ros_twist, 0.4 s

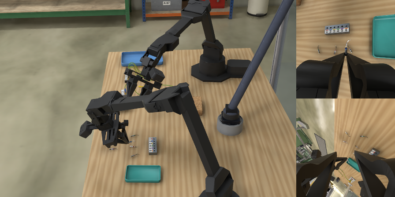R 371 54 150, 36 52 -77, -76 -32 -57, 36. L 382 203 70, -40 -26 -88, -9 96 -25, 4. Camera 152 1266 930, 11 -84 -53, -99 -12 -3

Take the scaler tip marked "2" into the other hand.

right_twist: {linear: {x: -0.124, y: 0.135, z: -0.024}, angular: {x: 0.07, y: -0.23, z: 0.49}}
right_gripper: {position: 0.036}
left_twist: {linear: {x: -0.041, y: -0.058, z: 0.026}, angular: {x: -0.11, y: 0.52, z: 0.36}}
left_gripper: {position: 0.000}
